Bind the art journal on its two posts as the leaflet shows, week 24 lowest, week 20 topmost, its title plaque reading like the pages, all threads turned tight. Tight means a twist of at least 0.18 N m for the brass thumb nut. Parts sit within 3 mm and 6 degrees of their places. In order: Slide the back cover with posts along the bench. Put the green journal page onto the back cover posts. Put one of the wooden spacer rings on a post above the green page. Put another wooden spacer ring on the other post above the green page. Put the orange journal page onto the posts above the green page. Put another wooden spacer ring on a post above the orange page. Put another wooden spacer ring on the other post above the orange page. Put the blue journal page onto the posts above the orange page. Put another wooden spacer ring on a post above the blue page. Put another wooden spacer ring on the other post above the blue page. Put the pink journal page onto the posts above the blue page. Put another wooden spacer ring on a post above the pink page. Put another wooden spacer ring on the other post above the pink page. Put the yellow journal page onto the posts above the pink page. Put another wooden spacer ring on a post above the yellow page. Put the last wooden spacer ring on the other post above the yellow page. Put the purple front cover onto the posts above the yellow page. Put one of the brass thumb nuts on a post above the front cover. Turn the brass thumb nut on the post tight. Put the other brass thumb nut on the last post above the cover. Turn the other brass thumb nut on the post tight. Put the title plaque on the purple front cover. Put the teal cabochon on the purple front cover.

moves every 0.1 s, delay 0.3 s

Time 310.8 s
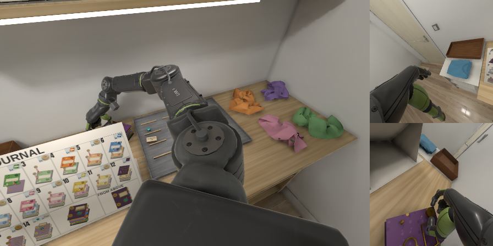C545 R404637377500600500412500452014t508527606i526567608m506545569r490542561l479540556e487565360 L371523207499600500597501474096t515512623i521394624m504394625r487393622l472396602e422516141 E425545

Rt506509499i495491498
Rt506506499
R501499499t506505499i495495498
Rt507504498
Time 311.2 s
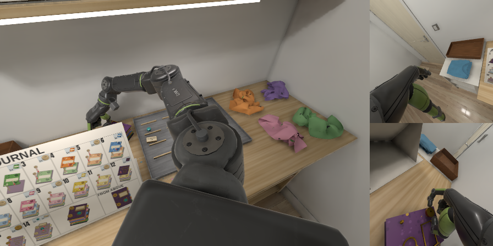C545 R404637377500600500412500452004t505534606i530560607m506545569r490542561l479540556e487565360 L371523207499600500597501474096t515512623i521394624m504394625r487393622l472396602e422516141 E425545

Rt508504497i495495496
Rt508504497i494495496
Rt509504497i494495496
Rt508504496i494494496
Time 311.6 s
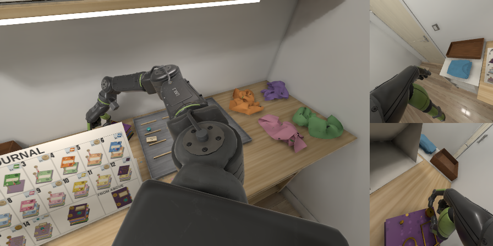C545 R404637377500600500412500452006t507533607i527562609m506545569r490542561l479540556e487564360 L371523207499600500597501474096t515512623i521394624m504394625r487393622l472396602e421516141 E425545

Rt507505496i495493496
Rt505505496
Rt502498499i498499499
Rt501497499i500503499
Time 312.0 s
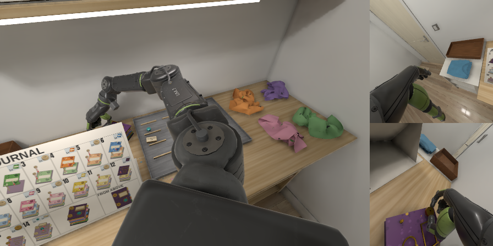C545 R404637377500600500412500452009t515531607i520565608m506545569r490542561l479540556e487565359 L371523207499600500597501474096t515512623i521394624m504394625r487393622l472396602e421516141 E425545

Rt500497500i500504500
Rt498498500i503504500
Rt492499500i507501500
Rt488501500i511497500
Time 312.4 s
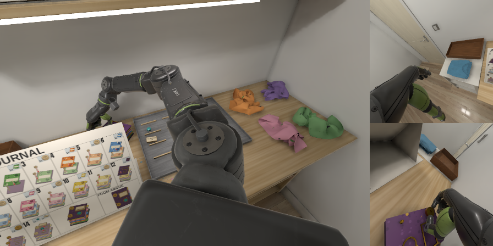C545 R404637377500600500412500452013t517528606i518567607m506545569r490542561l479540556e487565359 L371523207500600500597500474096t515512623i521394624m504394625r487393622l472396602e422516141 E425545

Rt488503500i511495500
Rt493505500i506494500
Rt500507499i500493499
Rt505509499i496492498
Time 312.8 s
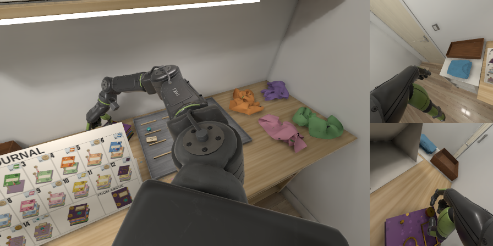C545 R404637377500600500412500452013t506528606i528566608m506545569r490542561l479540556e487565360 L371523207499600500597501474096t515512623i521394624m504394625r487393622l472396602e422516141 E425545

Rt506509498i495492497
Rt506505499i496494498
Ri495494497
Rt508503498i495495497
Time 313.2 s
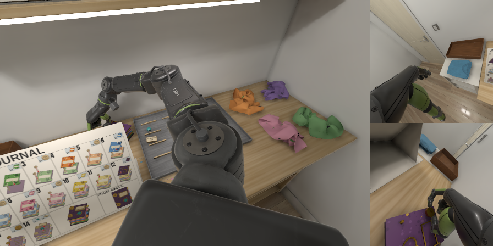C545 R404637377500600500412500452004t505534607i529561608m506545569r490542561l479540556e487565360 L371523207499600500597501474096t515512623i521394624m504394625r487393622l472396602e422516141 E425545

Rt508504498i494495497
Rt509504497i494495496
Rt509504497i494494496
Rt508505496i495493496
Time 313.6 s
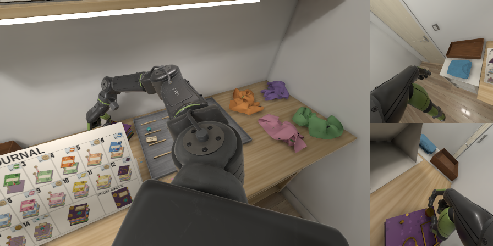C545 R404637377500600500412500452006t508533607i526563609m506545569r490542561l479540556e487565360 L371523207499600500597501474096t515512623i521394624m504394625r487393622l472396602e421516141 E425545

Rt507505496i496492496
hold
Rt502498499i499501499
Rt500497499i500504499
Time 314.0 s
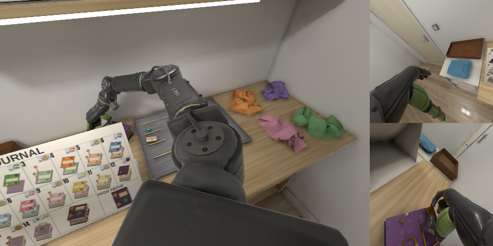C545 R404637377500600500412500452010t515530607i519565608m506545569r490542561l479540556e487565359 L371523207500600500597500474096t515512623i521394624m504394625r487393622l472396602e421516141 E425545

Rt499497500i502504500
Rt494498500i505503500
Rt489500500i510499500
Rt487503500i512496500
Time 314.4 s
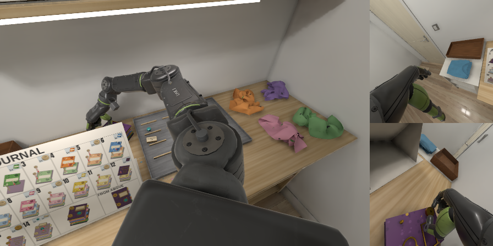C545 R404637377500600500412500452014t517528606i518568607m506545569r490542561l479540556e487565359 L371523207499600500597501474096t515512623i521394624m504394625r487393622l472396602e422516141 E425545

Rt491504500i508495500
Rt497506500i502493500
Rt504508499i497492498
Rt506509498i495491497
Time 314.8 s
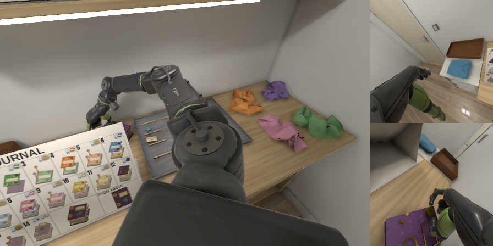C545 R404637377500600500412500452011t504529606i530565608m506545569r490542561l479540556e487565359 L371523207499600500597501474096t515512623i521394624m504394625r487393622l472396602e422516141 E425545

Rt506506499
Rt506504499i495494498
Rt507504498i495495497
Rt508503498i494495497
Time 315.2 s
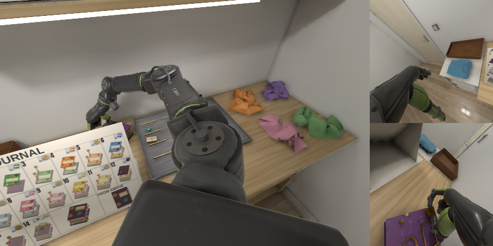C545 R404637377500600500412500452004t505534607i529561608m506545569r490542561l479540556e487565360 L371523207499600500597501474096t515512623i521394624m504394625r487393622l472396602e422516141 E425545

Rt508504497i494495496
Rt509504497i494494496
Rt509504496i495493496
Ri496493496
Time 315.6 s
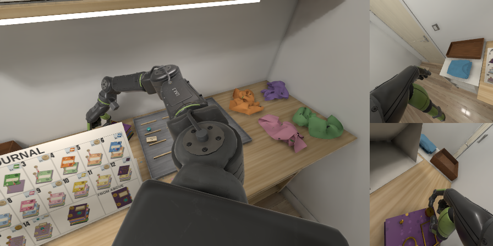C545 R404637377500600500412500452007t509532608i525564609m506545569r490542561l479540556e487565360 L371523207499600500597501474096t515512623i521394624m504394625r487393622l472396602e421516141 E425545

Rt505506496
Rt502498499i498500499
Rt501497499i499503500
Rt501497499i500505500
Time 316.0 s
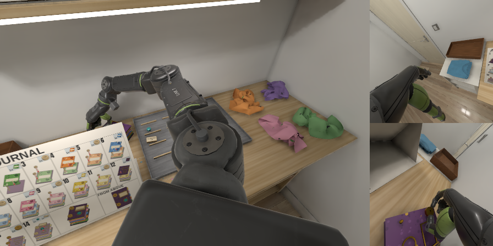C545 R404637377500600500412500452010t516530607i519565608m506545569r490542561l479540556e487565359 L371523207500600500597500474096t515512623i521394624m504394625r487393622l472396602e422516141 E425545

Rt496498500i503504500
Rt491500500i508500500
Rt487502500i511496500
Rt488503500i510495500
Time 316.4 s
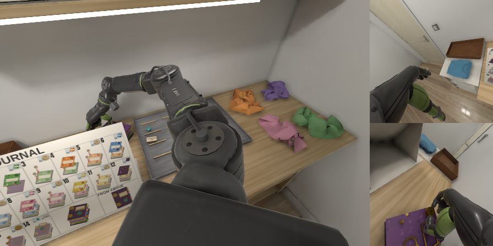C545 R404637377500600500412500452015t516527606i519569608m506545569r490542561l479540556e487565360 L371523207499600500597501474096t515512623i521394624m504394625r487393622l472396602e422516141 E425545

Rt495505500i505494499
Rt501507500i499493499
Rt506509499i496491498
Rt507507499i495493498
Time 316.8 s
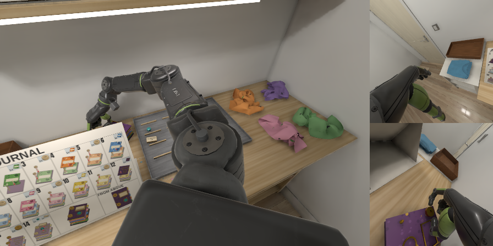C545 R404637377500600500412500452010t503530606i531564608m506545569r490542561l479540556e487565359 L371523207499600500597501474096t515512623i521394624m504394625r487393622l472396602e422516141 E425545

hold
Rt506504498i495495497
Rt507504497i495495496
Rt508504497i494495496
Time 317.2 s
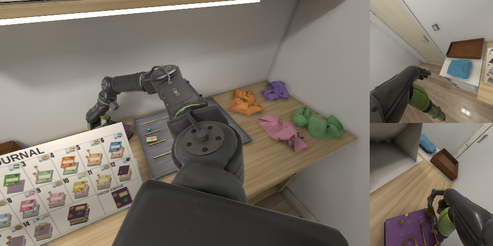C545 R404637377500600500412500452004t506534607i529561609m506545569r490542561l479540556e487565360 L371523207499600500597501474096t515512623i521394624m504394625r487393622l472396602e421516141 E425545

Rt508504497i494495496
Rt508504496i494494496
Rt508505496
Rt507505496i497492496
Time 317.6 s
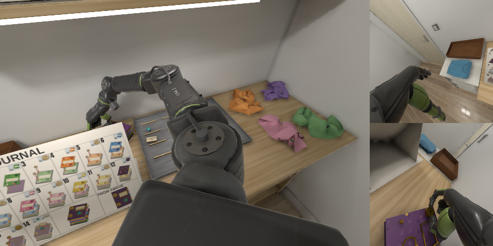C545 R404637377500600500412500452008t510532608i524565609m506545569r490542561l479540556e487565360 L371523207499600500597501474096t515512623i521394624m504394625r487393622l472396602e421516141 E425545

Rt503498499i498499499
Rt501498499i499502500
Rt500497499i500504500
Rt498497500i502504500
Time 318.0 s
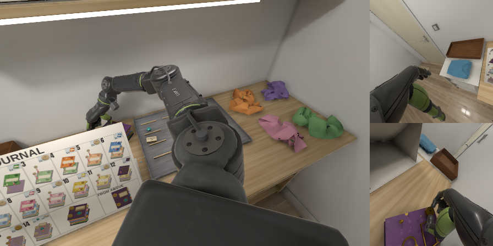C545 R404637377500600500412500452010t517530607i518565608m506545569r490542561l479540556e487565359 L371523207500600500597500474096t515512623i521394624m504394625r487393622l472396602e422516141 E425545

Rt494499500i507502500
Rt489501500i511498500
Rt487503500i511495500
Rt492504500i507494500
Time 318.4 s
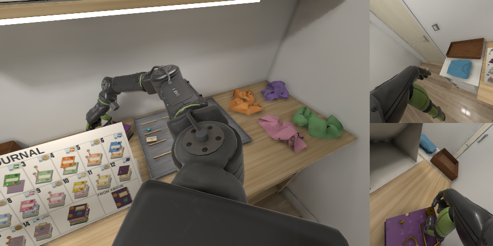C545 R404637377500600500412500452015t515527606i520569608m506545569r490542561l479540556e487565360 L371523207499600500597501474096t515512623i521394624m504394625r487393622l472396602e422516141 E425545

Rt499506500i501493499
Rt504509499i496492498
Rt506509498i495492497
Rt506505499
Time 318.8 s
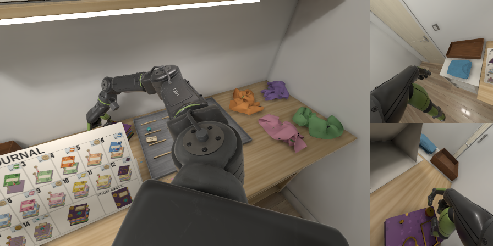C545 R404637377500600500412500452008t503531606i531562608m506545569r490542561l479540556e487565359 L371523207499600500597501474096t515512623i521394624m504394625r487393622l472396602e422516141 E425545

Ri495495497
Rt507504498
Rt507504498i494495497
Rt508504497i494495497
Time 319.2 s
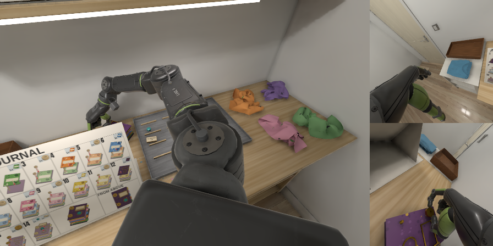C545 R404637377500600500412500452004t506534607i529561608m506545569r490542561l479540556e487565360 L371523207499600500597501474096t515512623i521394624m504394625r487393622l472396602e421516141 E425545

Rt508504497i494494497
Rt508504496i495494496
Rt507505496i496493496
Rt506506496
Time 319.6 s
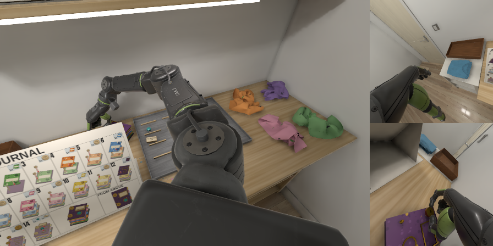C545 R404637377500600500412500452008t511532608i523565609m506545569r490542561l479540556e487565360 L371523207499600500597501474096t515512623i521394624m504394625r487393622l472396602e421516141 E425545

Rt502498499i498501499
Rt501497499i500504500
R501499498t500497499
Rt496498500i505503500
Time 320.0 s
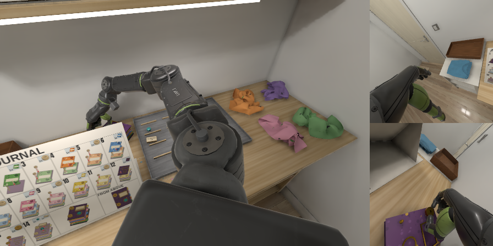C545 R404637377500600500412500452010t517529607i518565608m506545569r490542561l479540556e487565359 L371523207500600500597500474096t515512623i521394624m504394625r487393622l472396602e422516141 E425545

Rt490500500i509499500
Rt487502500i512496500
Rt489504500i509495500
Rt496505500i504494499
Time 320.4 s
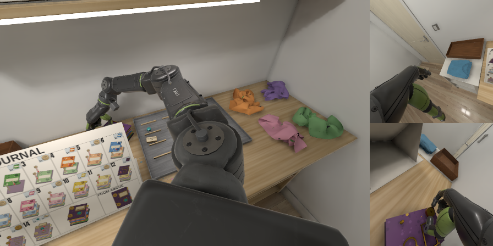C545 R404638377500600500412500452015t513527607i522568608m506545569r490542561l479540556e487565360 L371523207499600500597501474096t515512623i521394624m504394625r487393622l472396602e422516141 E425545

Rt502508499i498492498
Rt506509498i495491497
Rt506506499
Rt506505499i495495498
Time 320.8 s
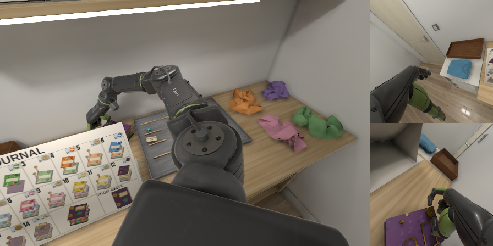C545 R404638377500600500412500452006t504532606i530561607m506545569r490542561l479540556e487565359 L371523207499600500597501474096t515512623i521394624m504394625r487393622l472396602e422516141 E425545

Rt507504498
Rt507504498i494495497
Rt508504497i494495496
Rt508504497i494495496
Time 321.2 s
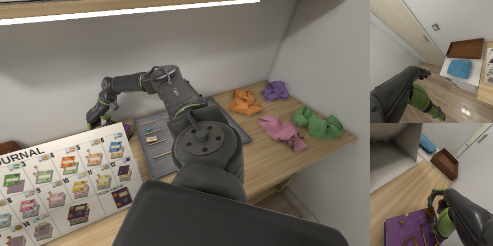C545 R404637377500600500412500452005t506533607i528561608m506545569r490542561l479540556e487565360 L371523207499600500597501474096t515512623i521394624m504394625r487393622l472396602e421516141 E425545

Rt508504496i494494496
Rt507505496
Rt506505496
Rt502498499i498499499
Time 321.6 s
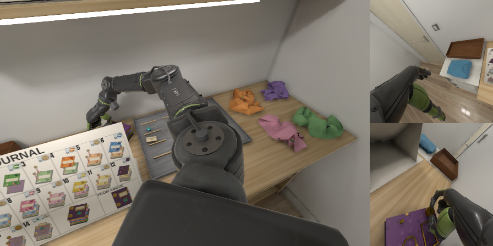C545 R404637377500600500412500452009t513531608i521565609m506545569r490542561l479540556e487565360 L371523207499600500597501474096t515512623i521394624m504394625r487393622l472396602e421516141 E425545

Rt501497499i499503499
Rt501497499i500504500
Rt498498499i503504500
Rt493500500i508501500
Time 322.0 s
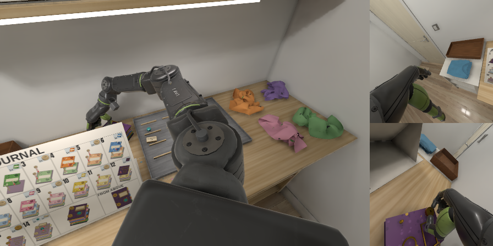C545 R404638377500600500412500452011t516529607i518565607m506545569r490542561l479540556e487565359 L371523207500600500597500474096t515512623i521394624m504394625r487393622l472396602e422516141 E425545

Rt488502500i511497500
Rt488503500i511495500
Rt493504500i506494500
Rt500506500i500493499
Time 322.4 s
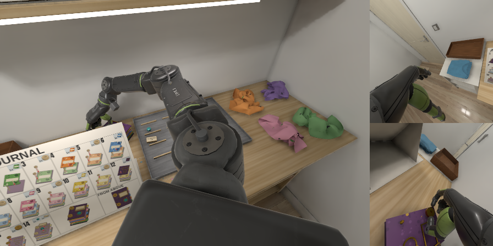C545 R404638377500600500412500452014t510527606i525568608m506545569r490542561l479540556e487565360 L371523207499600500597501474096t515512623i521394624m504394625r487393622l472396602e422516141 E425545

Rt505509499i495492498
Rt506509498i495492497
Rt506505499i496494498
Ri495495497
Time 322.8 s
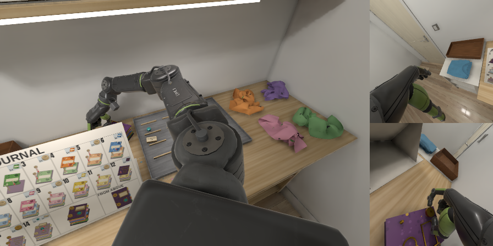C545 R404638377500600500412500452005t505533606i530560607m506545569r490542561l479540556e487565359 L371523207499600500597501474096t515512623i521394624m504394625r487393622l472396602e422516141 E425545

Rt507504498
Rt508504497i494495496
Rt508504497i494495496
Rt509504497i494494496
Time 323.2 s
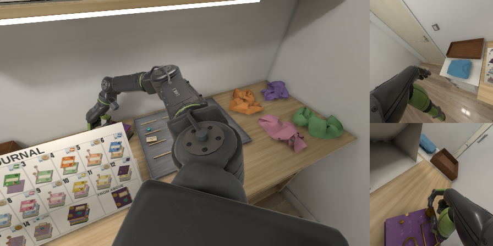C545 R404637377500600500412500452006t507533607i527562609m506545569r490542561l479540556e487565360 L371523207499600500597501474096t515512623i521394624m504394625r487393622l472396602e421516141 E425545

Rt508505496i495493496
Ri496493496
Rt505506497
Rt502498499i499501499
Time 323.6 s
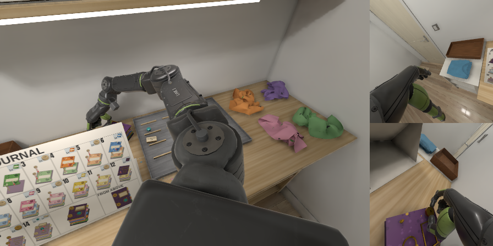C545 R404637377500600500412500452009t514531607i521565609m506545569r490542561l479540556e487565359 L371523207499600500597501474096t515512623i521394624m504394625r487393622l472396602e421516141 E425545

Rt501497499i500504499
Rt499497499i501505500
Rt494498500i505503500
Rt489501500i510499500
